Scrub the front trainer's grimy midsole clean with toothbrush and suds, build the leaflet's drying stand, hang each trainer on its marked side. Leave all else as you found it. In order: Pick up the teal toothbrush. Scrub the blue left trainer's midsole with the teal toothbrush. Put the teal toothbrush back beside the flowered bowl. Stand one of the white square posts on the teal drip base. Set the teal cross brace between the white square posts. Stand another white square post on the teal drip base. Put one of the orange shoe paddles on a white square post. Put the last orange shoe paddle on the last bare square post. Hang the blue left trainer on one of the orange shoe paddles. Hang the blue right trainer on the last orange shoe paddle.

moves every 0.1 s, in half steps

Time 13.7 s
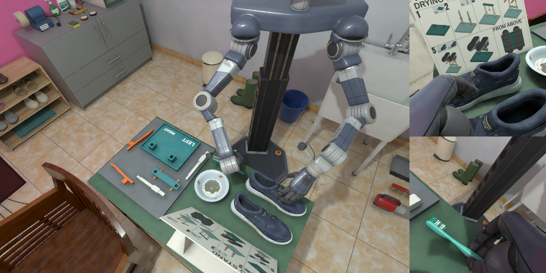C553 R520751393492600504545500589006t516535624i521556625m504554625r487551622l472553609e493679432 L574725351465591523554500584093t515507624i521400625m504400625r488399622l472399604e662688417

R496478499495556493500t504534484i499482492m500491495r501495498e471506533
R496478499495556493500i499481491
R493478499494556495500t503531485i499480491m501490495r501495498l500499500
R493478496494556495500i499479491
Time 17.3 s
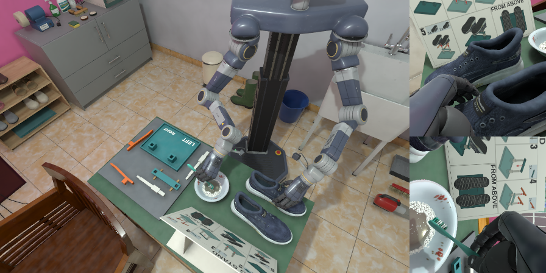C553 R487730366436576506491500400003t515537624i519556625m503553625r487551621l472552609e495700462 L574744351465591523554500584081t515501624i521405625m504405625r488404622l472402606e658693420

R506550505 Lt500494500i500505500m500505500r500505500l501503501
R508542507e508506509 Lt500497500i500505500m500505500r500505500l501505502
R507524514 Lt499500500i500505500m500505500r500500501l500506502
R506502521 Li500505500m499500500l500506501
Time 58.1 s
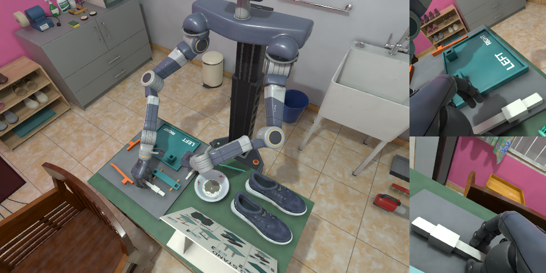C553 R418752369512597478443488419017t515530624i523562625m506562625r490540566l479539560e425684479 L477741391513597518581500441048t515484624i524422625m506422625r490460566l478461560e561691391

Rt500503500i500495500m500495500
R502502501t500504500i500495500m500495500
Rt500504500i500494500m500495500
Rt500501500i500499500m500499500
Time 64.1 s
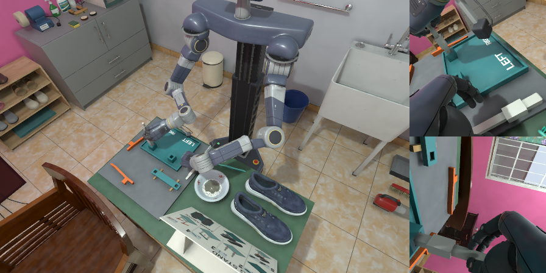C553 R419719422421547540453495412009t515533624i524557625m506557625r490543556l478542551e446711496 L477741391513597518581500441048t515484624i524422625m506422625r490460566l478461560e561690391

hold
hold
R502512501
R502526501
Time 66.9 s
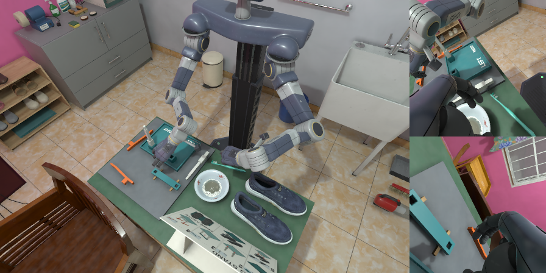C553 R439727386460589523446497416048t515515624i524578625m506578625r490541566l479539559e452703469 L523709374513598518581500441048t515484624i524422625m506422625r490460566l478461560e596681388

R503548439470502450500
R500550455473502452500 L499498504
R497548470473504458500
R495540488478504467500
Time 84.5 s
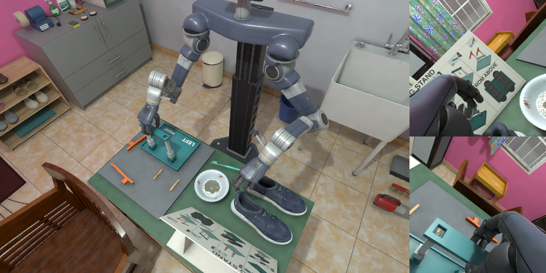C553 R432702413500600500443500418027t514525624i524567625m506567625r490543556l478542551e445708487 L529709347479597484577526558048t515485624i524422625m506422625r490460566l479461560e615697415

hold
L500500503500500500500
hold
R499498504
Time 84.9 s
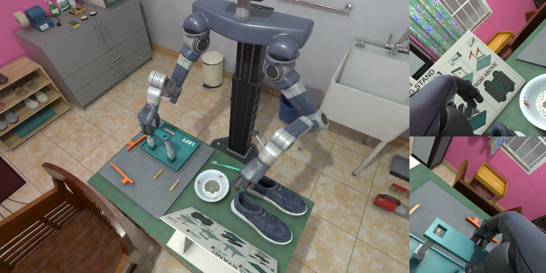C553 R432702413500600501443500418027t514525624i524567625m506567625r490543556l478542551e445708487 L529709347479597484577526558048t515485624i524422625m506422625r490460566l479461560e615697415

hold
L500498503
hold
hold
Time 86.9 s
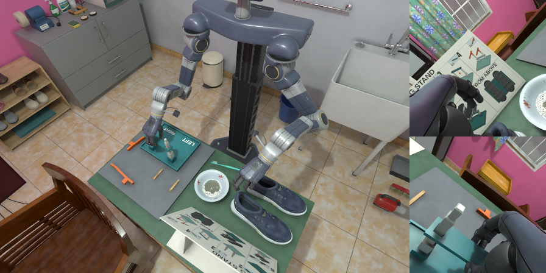C553 R431725413500600500444500417027t515525624i523567625m506567625r490543556l478542551e458717497 L529709347479597484577526558048t515485624i524422625m506422625r490460566l479461560e615697415

R500554503
R500542503
R500528503499500502500
R500512503t500516496i500492498
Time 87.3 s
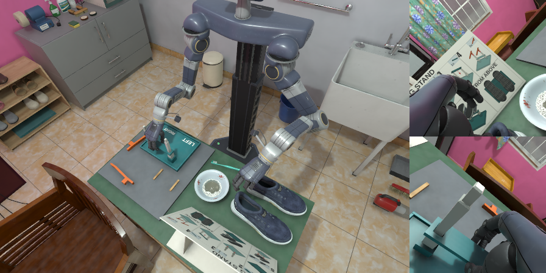C553 R431732413500600499444499417027t515525624i523567625m506567625r490543556l478542551e463719501 L529709347479597484577526558048t515485624i524422625m506422625r490460566l479461560e615697415

Re495498503
hold
hold
Rt500512498i499494499m500493498
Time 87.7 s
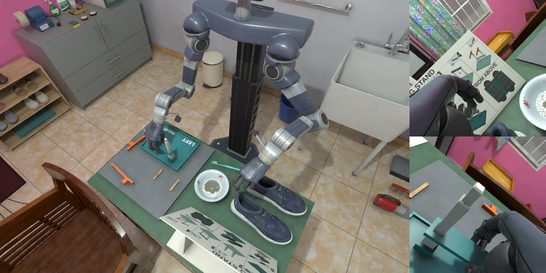C553 R431732413500600499444499417027t515525624i524567625m506567625r490543556l478542551e462719502 L529709347479597484577526558048t515485624i524422625m506422625r490460566l479461560e615697415

R500502503t500504499i500498499m500498499
Rt500499500i500501500m500501500
R500500503t500498500i500503500m500503500
Rt500497500i500504500m500504500
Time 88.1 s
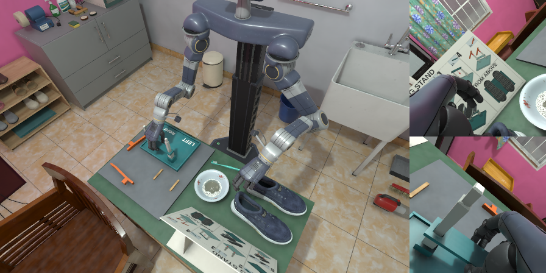C553 R431733413500600500444500417031t515522624i524569625m506569625r490543556l478542551e462719501 L529709347479597484577526558048t515485624i524422625m506422625r490460566l479461560e615697415

R500494503t500496500i500505500m500504500
R500478503t500489500i500512500m500512500r500500503l500498504
R500458503t500485500i500516500m500517500r500499504l500499503
R500442503t500488500r500498507l501498506
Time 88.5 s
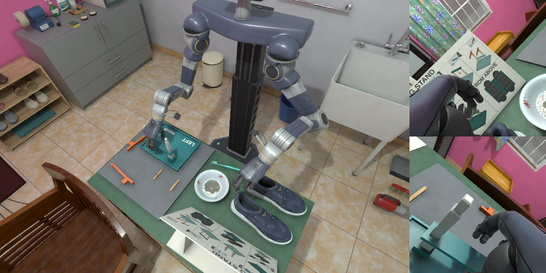C553 R431726413500600500444500417058t515510624i524583625m506583625r490542559l478540554e460718500 L529709347479597484577526558048t515485624i524422625m506422625r490460566l479461560e615697415

R500434503500498500500i500507500r500499504l501499502
R492430506502490501500r500501504l501500502
R482432514500480503500r500500502l500500502
R458442532499468507500r500500502l500500503
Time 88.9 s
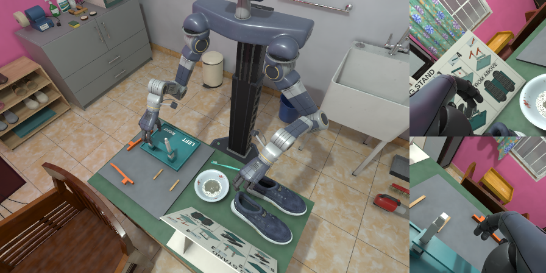C553 R428712415498600500454499411066t515506624i524587625m506587625r490541564l478540557e451713495 L529709347479597484577526558048t515485624i524422625m506422625r490460566l479461560e615697415

R431452551499462507500l500500502
R416462559499462507500r500500501l501500502
R413474562499464507500r500499501e460480534
R412486564499464507500
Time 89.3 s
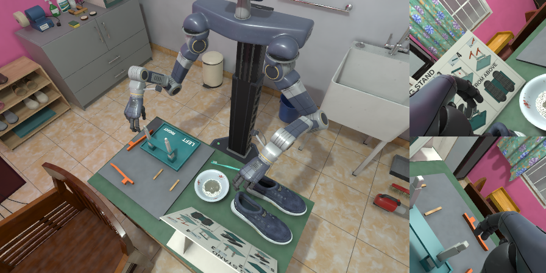C553 R410705428492600498481496402066t515506624i524587625m506587625r490541565l479539559e443710501 L529709347479597484577526558048t515485624i524422625m506422625r490460566l479461560e615697415

R412496564499462507500r500499501
R418512563499458507500
R425530562499454510500
R444556549498448511500
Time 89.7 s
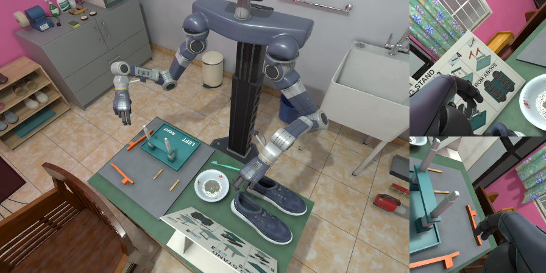C553 R392709441487599493515495401066t515506624i524587625m506587625r490540566l479539560e437706508 L529709347479597484577526558048t515485624i524422625m506422625r490460566l479461560e615697415

R469578532498444511500
R501594514499446513500
R523598499499450513500
R535594488498452511500
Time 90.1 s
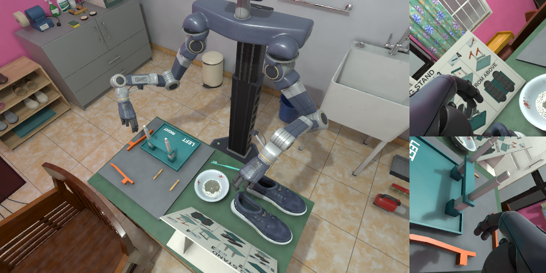C553 R393730442483598486553497415066t515506624i524587625m506587625r490540566l479539560e441708511 L529709348479597484577526558048t515485624i524422625m506422625r490460566l479461560e615697415

R534582485499456510500
R524560491501466508500
R511536496500476506500
R506516500499488502500
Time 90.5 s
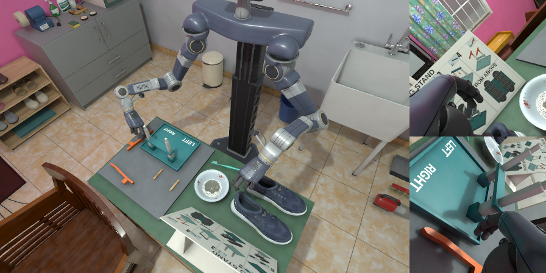C553 R397742440482597482571500430066t515506624i524587625m506587625r490540566l479539560e443710510 L529709347479597484577526558048t515485624i524422625m506422625r490460566l479461560e615697415

hold
R500498503500500500500
hold
R502500501
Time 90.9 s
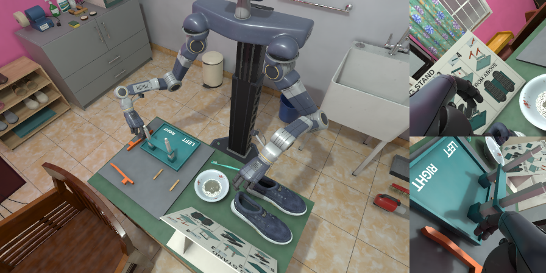C553 R397742440482597482571500430066t515506624i524587625m506587625r490540566l479539560e443710510 L529709347479597484577526558048t515485624i524422625m506422625r490460566l479461560e615697415

R502512501
R504524501
R504528501
R502528501
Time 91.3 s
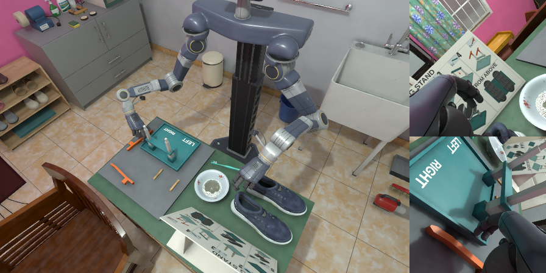C553 R398747440482597482571500430066t515506624i524587625m506587625r490540566l479539560e444711510 L529709347479597484577526558048t515485624i524422625m506422625r490460566l479461560e615697415

R502524501e500500506
R502520501
R500520503
hold
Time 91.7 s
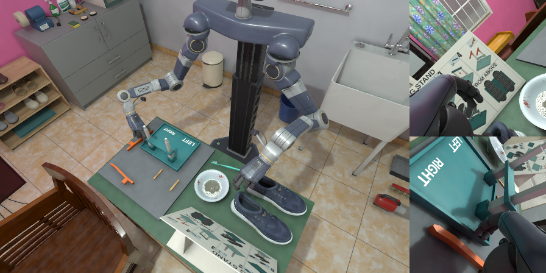C553 R398748440483596480571498430066t515506624i522586625m506587625r490540566l479539560e444711510 L529709348479597484577526558048t515485624i524422625m506422625r490460566l479461560e615697415

Ri502501501
hold
R499514502i503502501
R499502502
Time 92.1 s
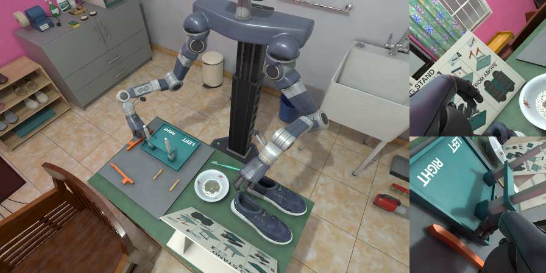C553 R398748440484597480571498430066t515506624i523587625m506587625r490540566l479539560e444711510 L529709348479597484577526558048t515485624i524422625m506422625r490460566l479461560e615697415

R502490501i503502501
R502490501
hold
Ri499499500
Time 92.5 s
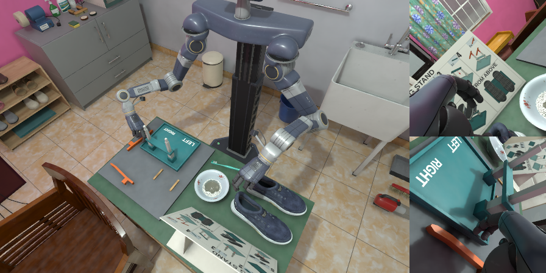C553 R398747440482597482571500430067t515506624i526589626m506587625r490540566l479539560e444711510 L529709347479597484577526558048t515485624i524422625m506422625r490460566l479461560e615697415

hold
Ri498499500
hold
Rt500508500i499493500m500492501
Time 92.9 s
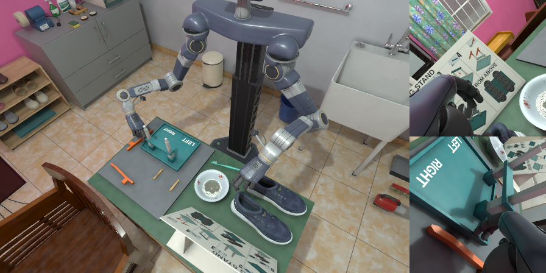C553 R398747440482597482571500430066t515506624i524588626m506587625r490540566l479539560e444711510 L529709347479597484577526558048t515485624i524422625m506422625r490460566l479461560e615697415

Rt500512500i500490500m500488501
Rt500512500i500490499m500488500
Rt500510500i500505500m500488500
Rt500510500i500509500m500489500
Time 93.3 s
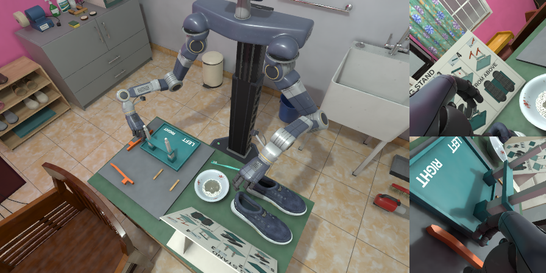C553 R398747440482597482571500430042t515520624i523582626m506572625r490540566l479539560e444711510 L529709347479597484577526558048t515485624i524422625m506422625r490460566l479461560e615697415

Rt500509500m500495500
Rt500503500m500496500
Rt500503500i500501500
Rt500503499i500498500m500496499
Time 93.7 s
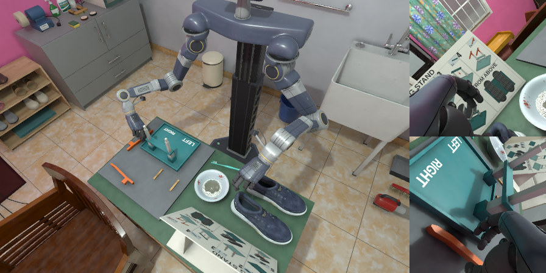C553 R398747440482597482571500430036t515526625i524588626m506566626r490540566l479539560e444711510 L529709347479597484577526558048t515485624i524422625m506422625r490460566l479461560e615697415

Rt500502500m500499500
Ri500490500
Ri500489499
Ri500489500
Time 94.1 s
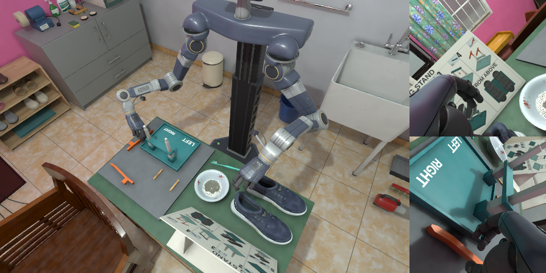C553 R398747440482597482571500430029t515528625i524577625m506566625r490540566l479539560e444711510 L529709347479597484577526558048t515485624i524422625m506422625r490460566l479461560e615697415

Ri500488500
Rt500503499i500499500m500498499
Rt501511497i500498499m500495498r500500498l500500498
Rt500499500i500498500m500501500r501500500l500499500
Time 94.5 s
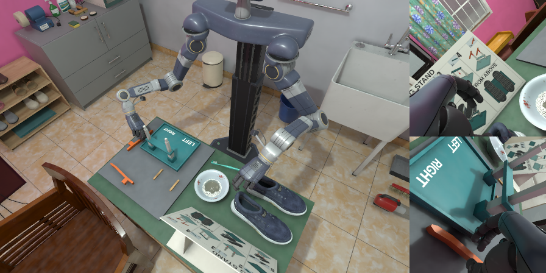C553 R398747440482597482571500430019t515533623i524572625m506563624r490540565l479539559e444711510 L529709347479597484577526558048t515485624i524422625m506422625r490460566l479461560e615697415

Rt500503499i500494499m500499499r500500499l500500499
Rt501507498i499492499m500497499r500501498l500500498
Rt501513496i499492498m500494498r500500497l501500497
R500500503t501510497r500500497l501501497
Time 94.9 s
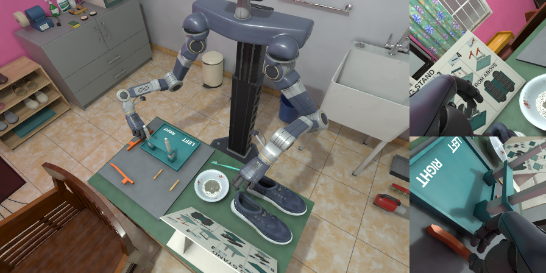C553 R398747440482597482571500430005t516541621i523563624m506560623r490540563l479539557e444711510 L529709347479597484577526558048t515485624i524422625m506422625r490460566l479461560e615697415

R500502503t499489503i501502501m500505502r500500502l500500502
R502502501i501504502r500500502
R502502501m500506502
R502504501r500500502
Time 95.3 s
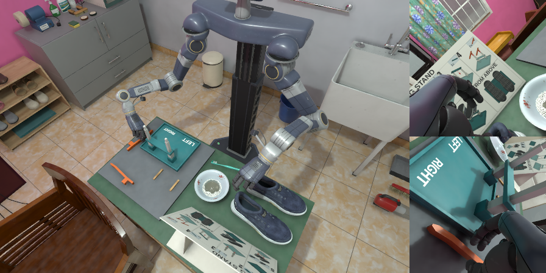C553 R398748440482597482571500430022t515529624i524566625m506565625r490540564l478539559e444711510 L529709347479597484577526558048t515485624i524422625m506422625r490460566l479461560e615697415

R502506501
R502506501
R502506501
R502508501
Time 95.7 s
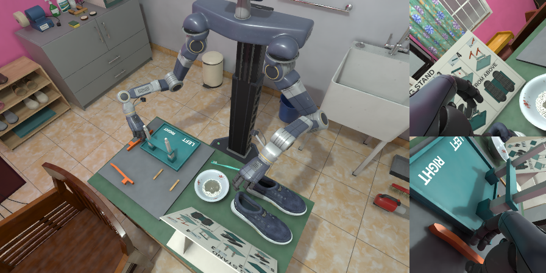C553 R398749440482597482571500430023t515528624i524566625m506566625r490540566l478539559e445711510 L529709347479597484577526558048t515485624i524422625m506422625r490460566l479461560e615697415

R502508501
R500506503
hold
hold
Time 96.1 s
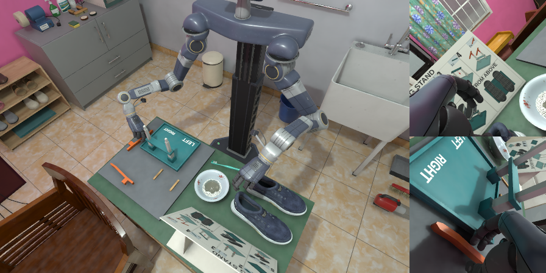C553 R398750440482597482571500430023t515528624i524566625m506566625r490540566l478539559e445711510 L529709347479597484577526558048t515485624i524422625m506422625r490460566l479461560e615697415

hold
R503502503t500506500i500495500m500495500
R502506501
R502508501t500506500i500495500m500495500
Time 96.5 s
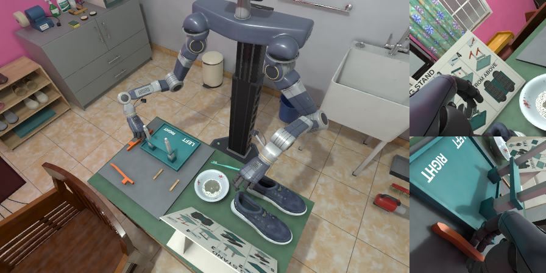C553 R398751440482597482571500430014t515533624i524562626m506562625r490540566l478539559e445711510 L529709347479597484577526558048t515485624i524422625m506422625r490460566l479461560e615697415

R502508501t500505500i500494500m500495500
R502506501t500504500i500495500m500495500
R502504501t500505500i500494500m500495500
Rt500500499i500494500m500499500
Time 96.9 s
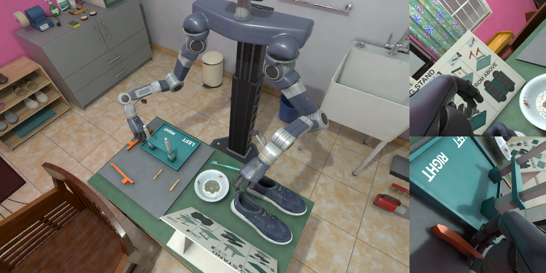C553 R398752440482597481571500430007t515535625i524557626m506557626r490540566l478539559e445711510 L529709347479597484577526558048t515485624i524422625m506422625r490460566l479461560e615697415

Rt500505498i499497499m500498499
Rt501513495i499496497m500495497r500500498l501500498
Rt502519493i498493496m499492496r500500497
Rl501500497
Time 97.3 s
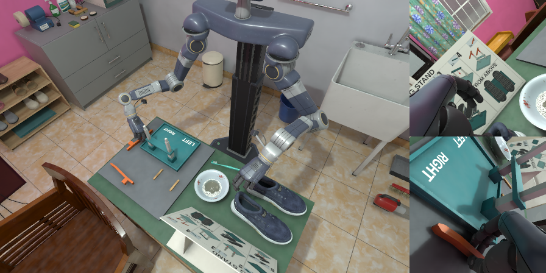C553 R398752440482597482571500430005t515537624i524557625m506557625r490540564l479539557e445711510 L529709347479597484577526558048t515485624i524422625m506422625r490460566l479461560e615697415

Rt502517494r500500497
R497498503i498491497m500492496r500500497l500500498
R497484503498500499500r500500497l500500498
R500462503494500495500t501514496i499492498m500493497r500500497l500501498
